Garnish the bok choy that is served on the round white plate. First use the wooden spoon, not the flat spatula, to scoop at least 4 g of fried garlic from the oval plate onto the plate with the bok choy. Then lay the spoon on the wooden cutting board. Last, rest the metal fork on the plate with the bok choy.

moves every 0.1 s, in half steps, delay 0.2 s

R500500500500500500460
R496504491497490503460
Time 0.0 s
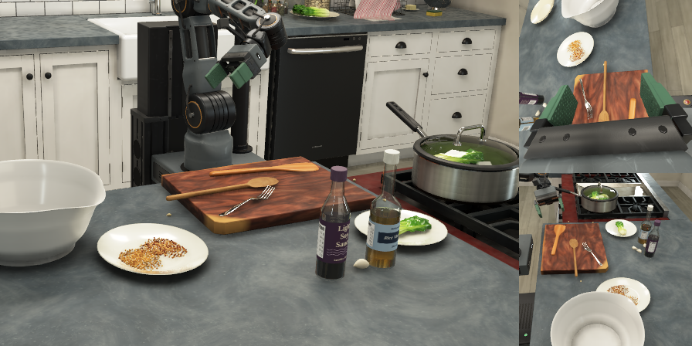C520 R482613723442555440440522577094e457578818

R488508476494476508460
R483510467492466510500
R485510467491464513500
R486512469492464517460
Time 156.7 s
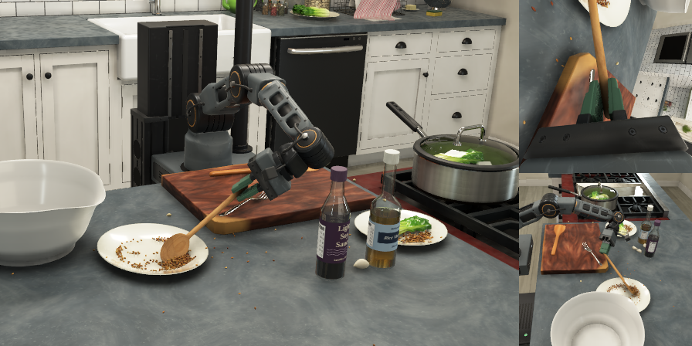C520 R494661661420560500440421514011e500616737

R506510499481510466500
R506510499481510466500
R508510498481510466500
R506508499481510466500
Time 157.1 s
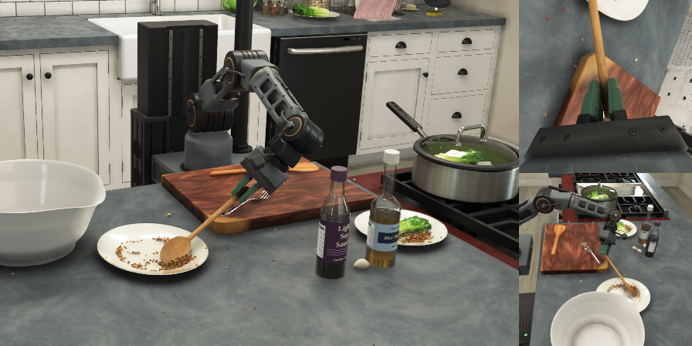C520 R495662661435576494426440530011e496608740

R506506499483510465500
R508506498481510468500
R508506498481512468500
R510504498481512466500
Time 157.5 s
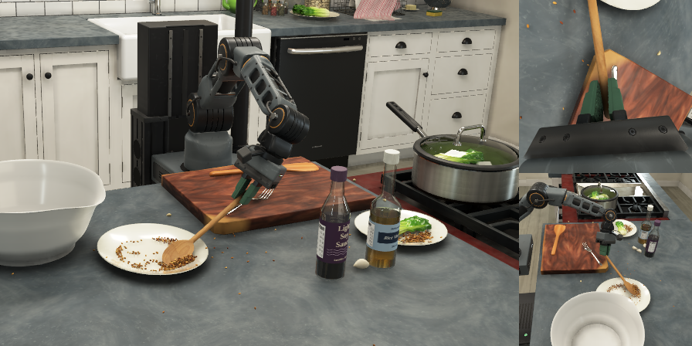C520 R496664661454588486417464543011e492601745

R507500496481510468500
R503500497489506480500
R502500500
hold
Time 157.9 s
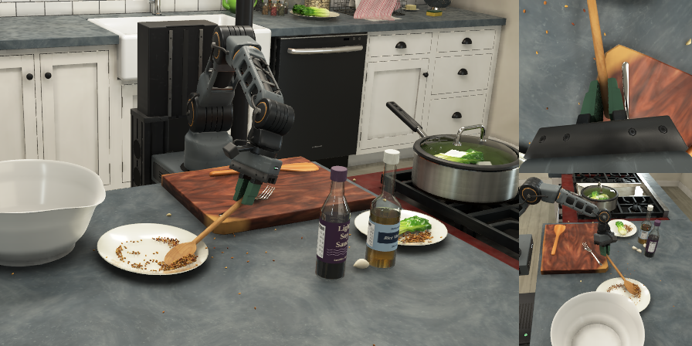C520 R498665660473593475416490553011e487595750

hold
hold
R504490501491504488500
R509480504481508476500
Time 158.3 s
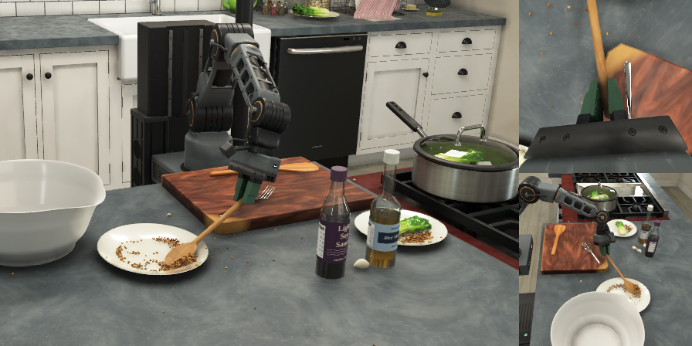C520 R498665660476594474416494554011e487594750

R517470512476508471500
R528468522475506473500
R549466539474500480500
R566464556477496483500
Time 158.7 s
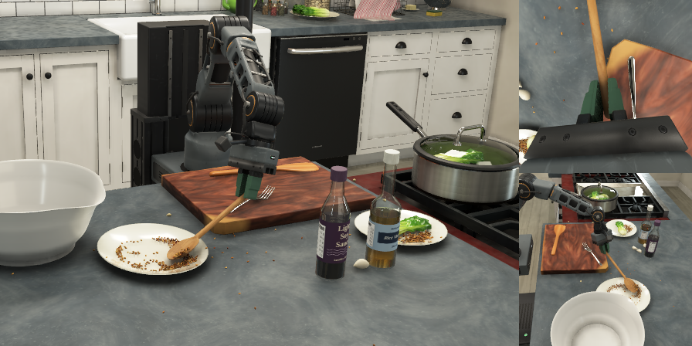C520 R500661661487593465419511557011e484590756

R577470567483488492500
R576478574489482499500
R572486579493474504500
R564490581495468505500
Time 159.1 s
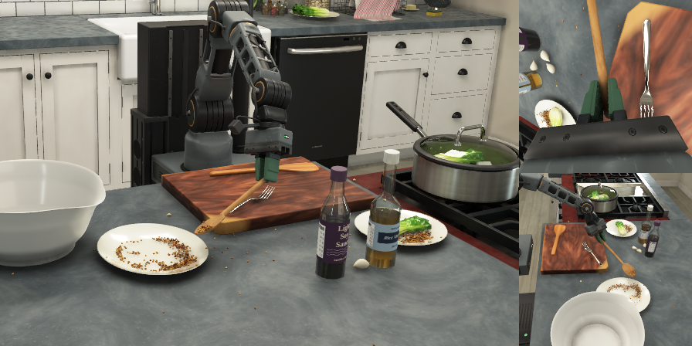C520 R513655671499587450420529552011e484582770

R554496575497464505500
R546502567500464506500
R541504558500462506500
R541506549501462506500
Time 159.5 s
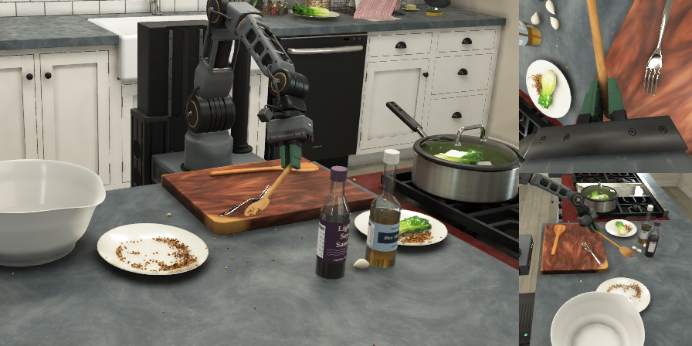C520 R526652688508585447410529532011e483578781

R546506544502462508500
R551506539502464510500
R553504530501464514500
R552504520502466516500
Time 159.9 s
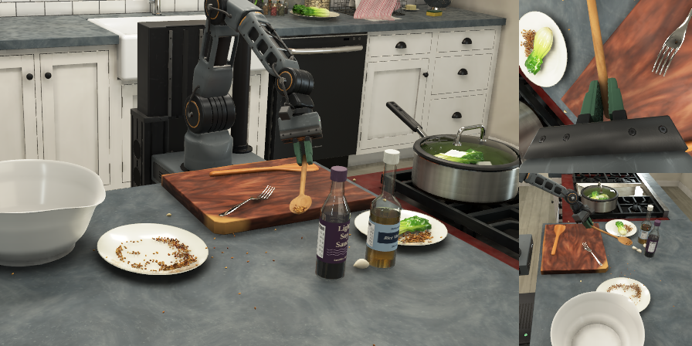C520 R535654699517585451403524507011e482577786

R550506510501468520500
R548504502500470523500
R544504495498472525500
R539504490499474527500
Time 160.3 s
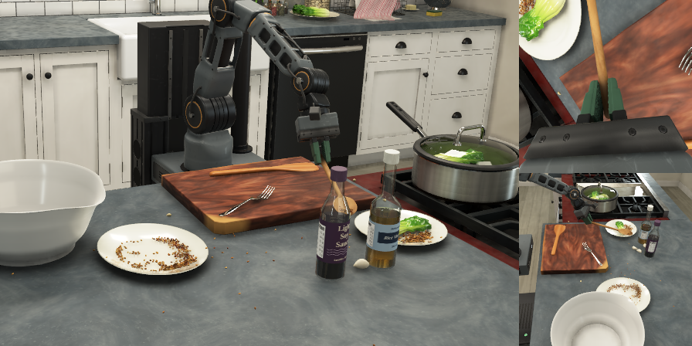C520 R546655703518588457402512483011e486578784

R533504485497478528500
R529502484494480526500
R518500489491484529500
R507498494488488534500
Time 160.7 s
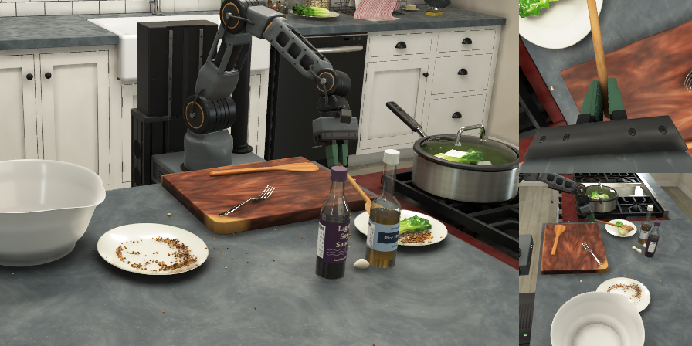C520 R554655702509591458407493465011e494581778

R500498498487492536500
R500500500487492536500
R500498500487490536500
R500498500485490537500
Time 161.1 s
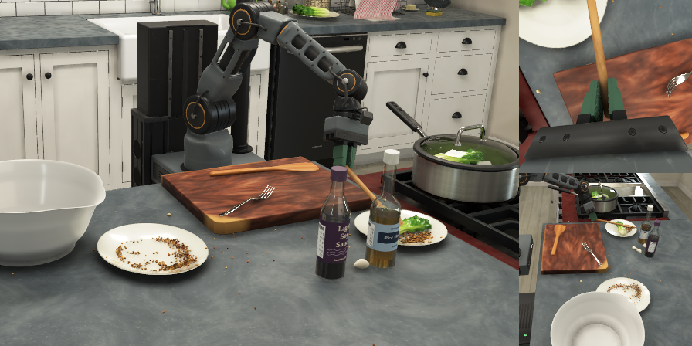C520 R556655700492587452415469458011e500584776

R500498498484492535500
R500500498486492534500
R501498498487492536500
R502496500487490536500
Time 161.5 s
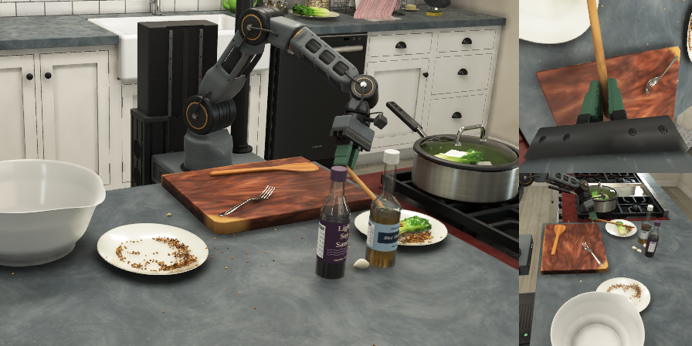C520 R556655700474577442429444458011e506587775

R502498500487490536500
R500498500485490537500
R500498500485490537500
R502498500487492536500
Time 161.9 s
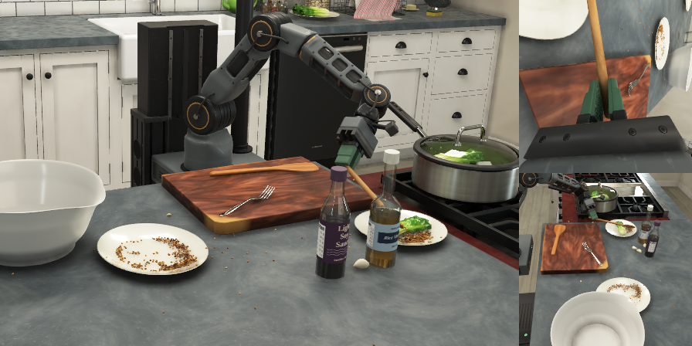C520 R557655700459563434449424460011e512591775

R502496500487492536500
R502498500488492534500
R500498500491494523500
R500498500
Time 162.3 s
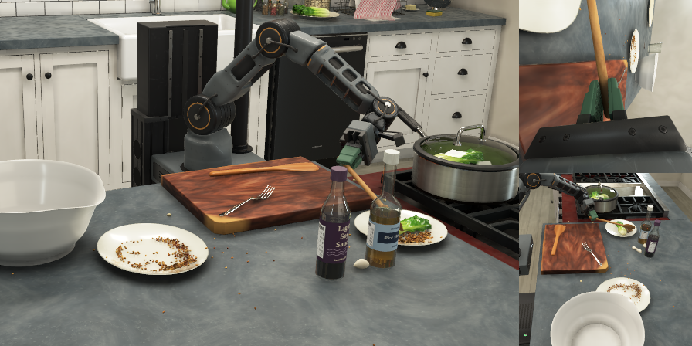C520 R557654700449543425473410466011e517595774

hold
R500500500
R500498500500498498500
R501490498497488488500
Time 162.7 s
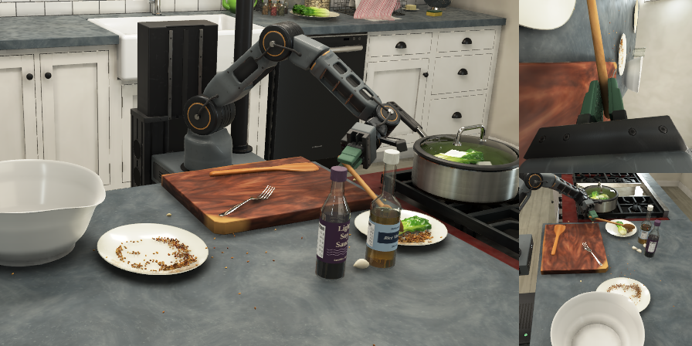C520 R557654700447535423484406469011e519596774

R501480496497478478500
R501474496497474472500
R503474495497474472500
R505476497497476472500
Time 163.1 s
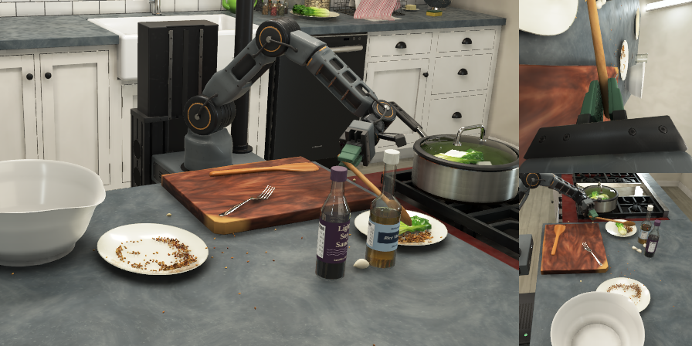C520 R558652699457538418479407468011e515592776

R505476497499476471500
R505476495501476471500
R505478495503476470500
R505478497502476468500
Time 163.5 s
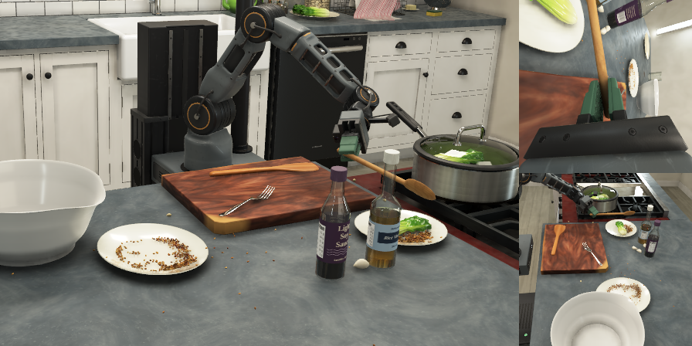C520 R558647699480543412467412465011e505585780

R505476497504478468500
R505476495507478469500
R506478492507478469500
R507478494507478469500
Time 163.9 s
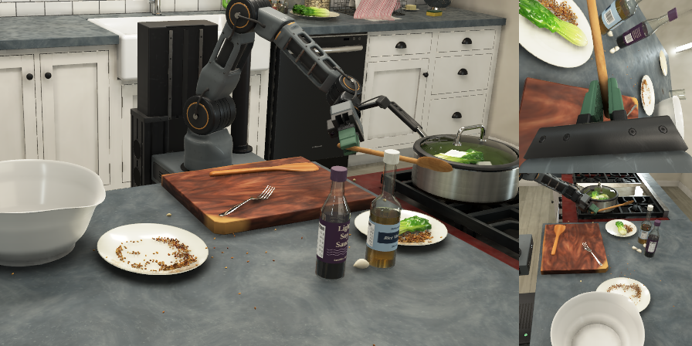C520 R559642698505546411455422457011e495580784

R507476494509478471500
R506476492511478470500
R508478490514478472500
R512480489514476474500
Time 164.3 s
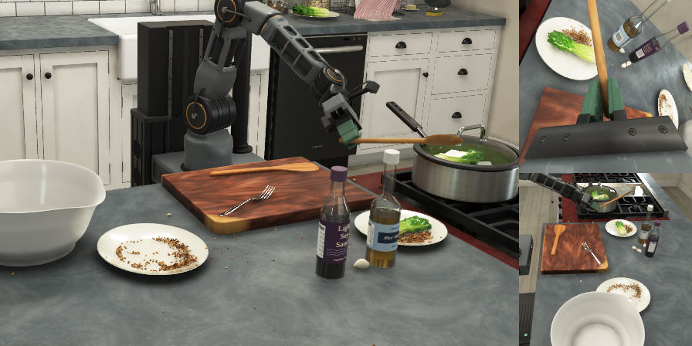C520 R561637696529547417448435445011e488578786

R515482486516476475500
R519490485519476477500
R523496486519476479500
R526504489522474482500
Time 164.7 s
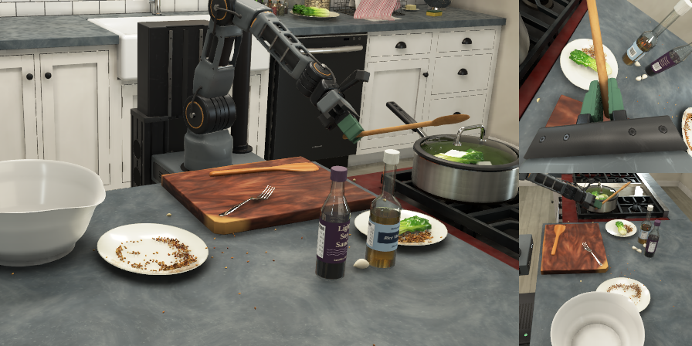C520 R563634694552547429448451430011e484577786

R525508492525474485500
R526512496526474489500
R526514498527474491500
R525518500527474493500
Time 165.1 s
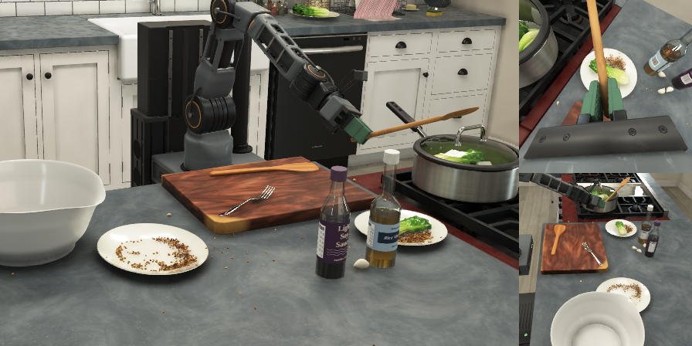C520 R568634692569550448457470415011e486579780

R525520502528474495500
R526522504524476496500
R526522504522478498500
R517514502
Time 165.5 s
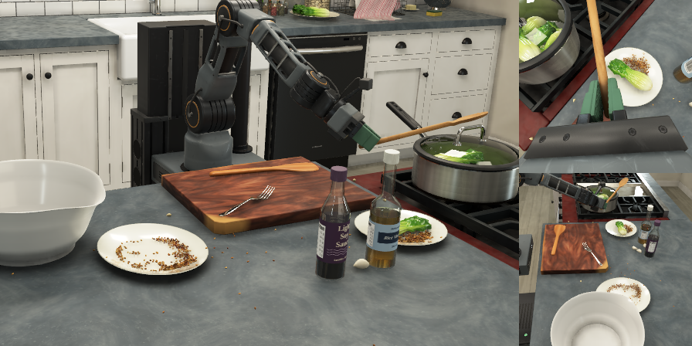C520 R574638692579554472473490404011e490582772

R506506500504496499500
hold
hold
R470498497497496505500
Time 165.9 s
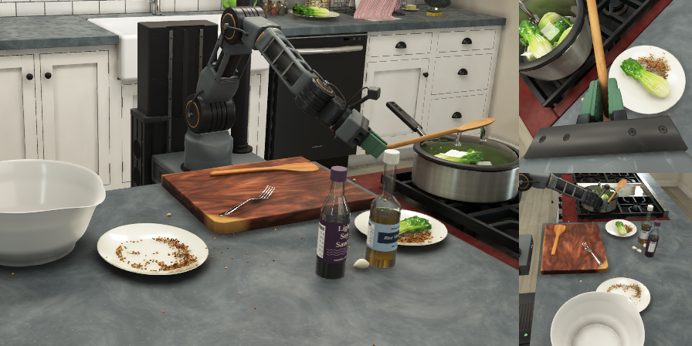C520 R577641692582556485483499401011e493586766

R435498498494494508500
R407498499488490511500
R396500497487486516500
R390502499486482518500
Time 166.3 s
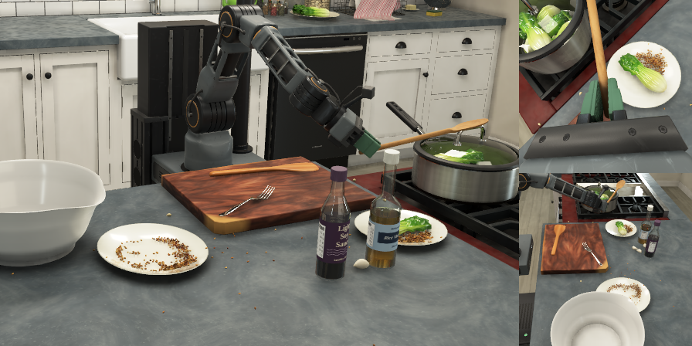C520 R571641692580558486485497401011e491584767

R386504498486482520500
R386506500485480520500
R388506499486478520500
R388508499489476521500
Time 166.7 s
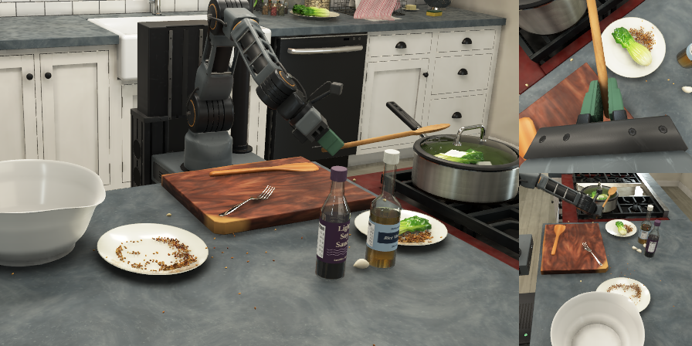C520 R549641692575566488497486401011e483581771

R386510498491476521500
R386512500491476521500
R388514499495476520500
R388518499497476521500
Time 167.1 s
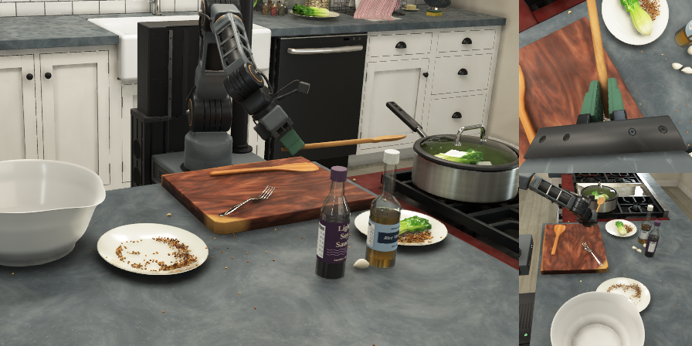C520 R526643691566575493516478404011e477580773

R388522499501478520500
R389526501504480517500
R393530500508480515500
R401542500511482512500
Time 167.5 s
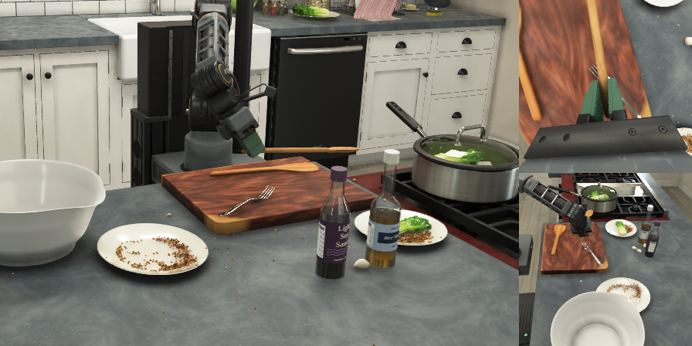C520 R503647691555584501535479409011e473580771

R416552501515486509500
R441560503518488506500
R464562503517492504500
R482556502515496500500
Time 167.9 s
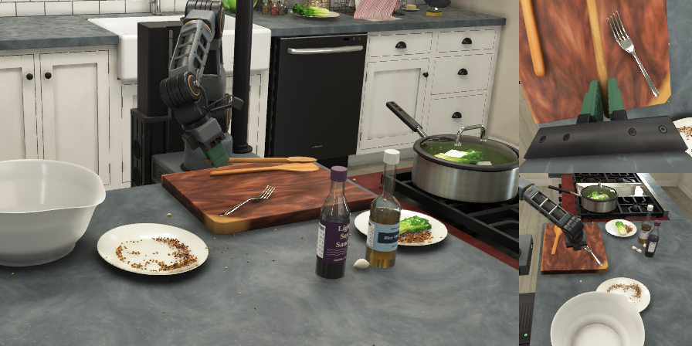C520 R482655692546587514547489412011e468584764

R493544504512498499500
R499526502
hold
hold
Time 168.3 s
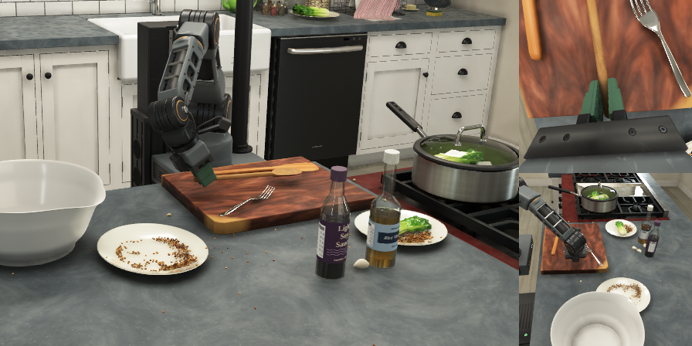C520 R477666692545586525551499414011e465589756

R500500500
hold
R500504500
R500508500
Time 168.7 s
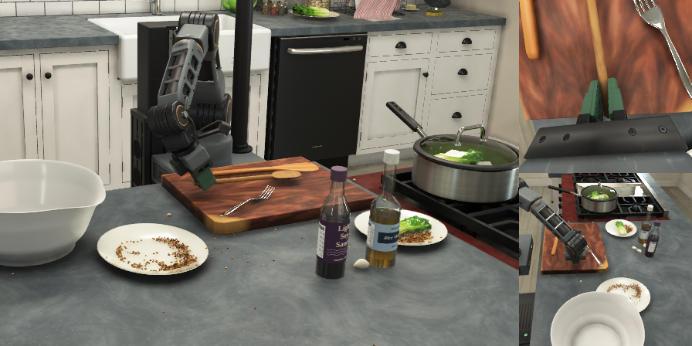C520 R477667692545586526551500414011e465589755

R500510500
R500510500
R500510500
R500510500
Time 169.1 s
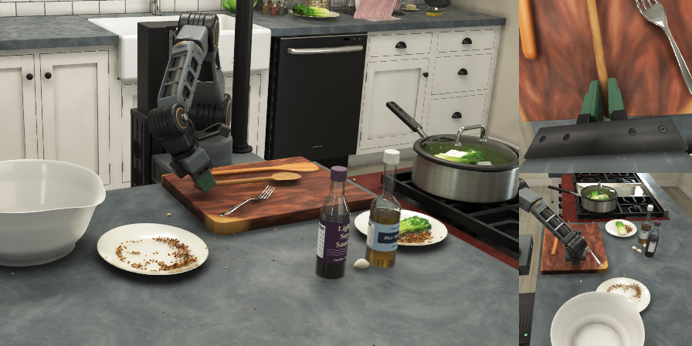C520 R477669692545586526551500414011e465590754

R500510500
R500510500
R500512500
R500496500
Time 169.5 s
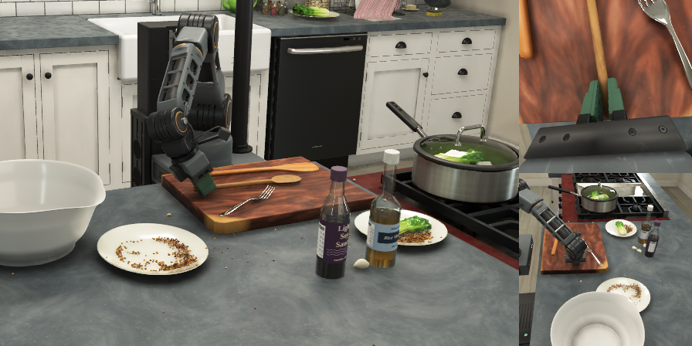C520 R477671692545585526551500414011e465590754

hold
R500496500500500500500
hold
R500500500
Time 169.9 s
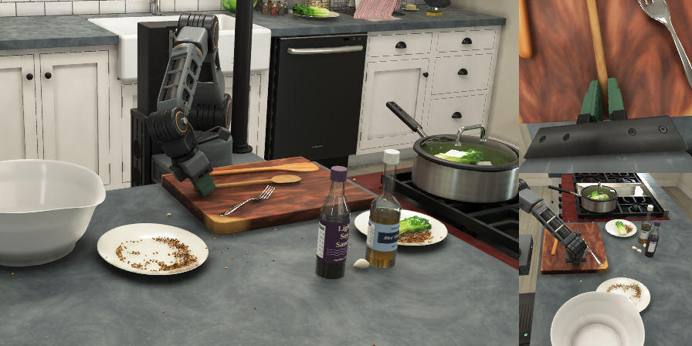C520 R477671692545586526551500414011e465590754

hold
R500500500500500502525
hold
hold
hold
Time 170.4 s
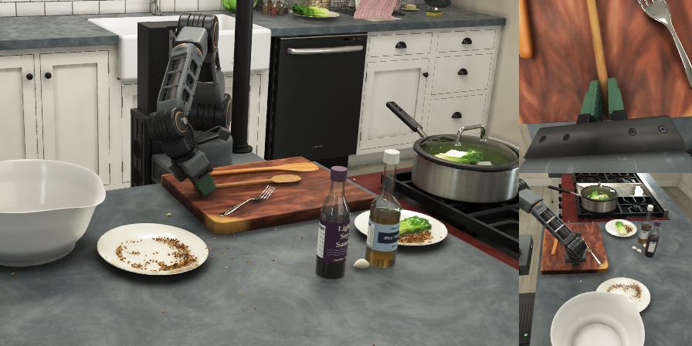C520 R477671692545586526551500414011e465590754

hold
hold
R500492500
R500480500
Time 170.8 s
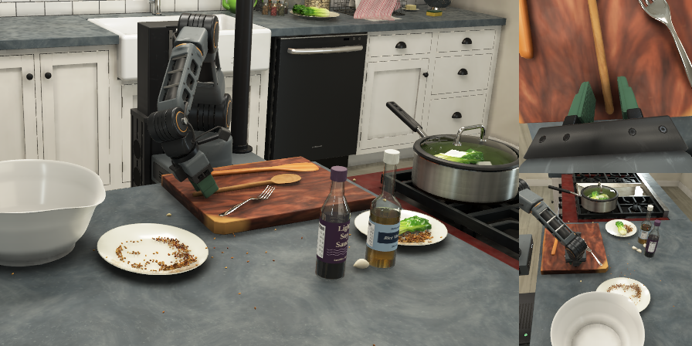C520 R477671692544586526551500414036e465590754

R500464500
R500452500
R508446492501496498500
R522446480502486493500
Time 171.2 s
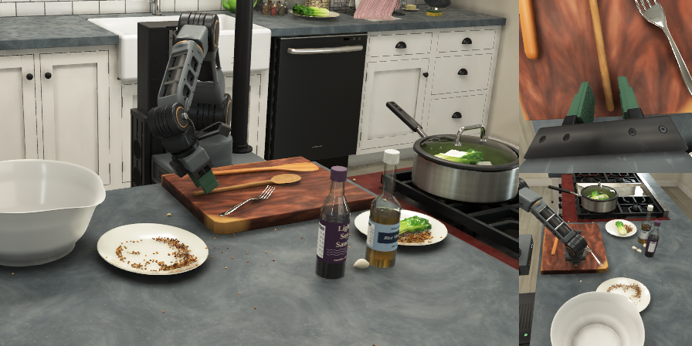C520 R477667692544586526551500414036e465589755

R535456468504478493500
R545474460508472492500
R552490454512468491500
R555500449512466491500
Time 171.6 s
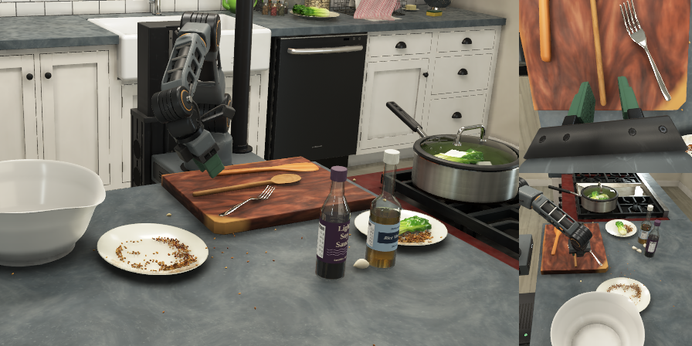C520 R481656689545584531558500418036e467590753

R555506449508468492500
R554512451504472493500
R542512463501478496500
R522508480
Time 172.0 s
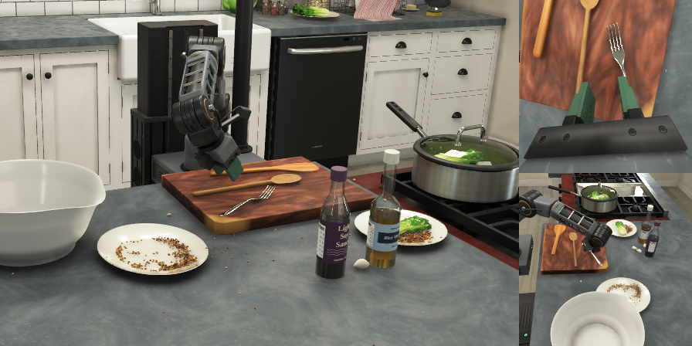C520 R492655679540579547575501434036e472604739

hold
hold
hold
R503516505
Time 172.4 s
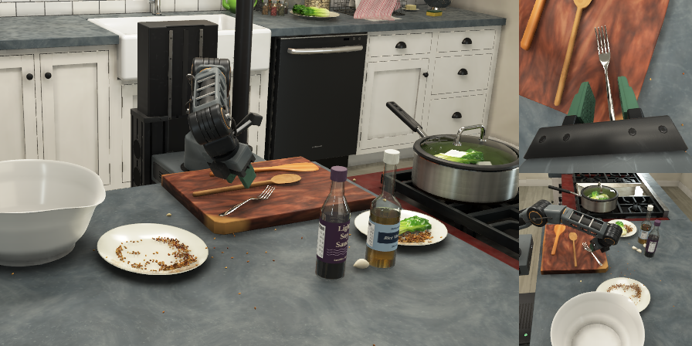C520 R497656674536578551581500442036e475613732

R507532511500502498500
R509542512
R509540510500504500500
R506536507
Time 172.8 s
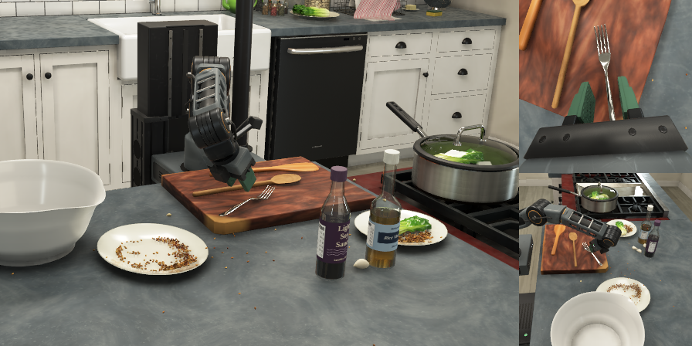C520 R498660675537578551581500441036e475612733

R503528503
R500518500
hold
hold
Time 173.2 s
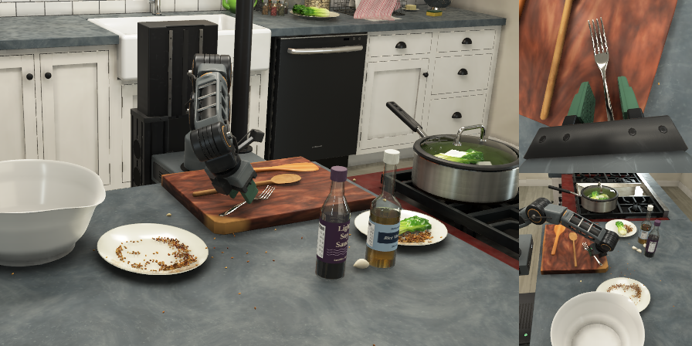C520 R499667676538577550580500440036e475611734

hold
R500502500
R500506500
R500510500
R500510500
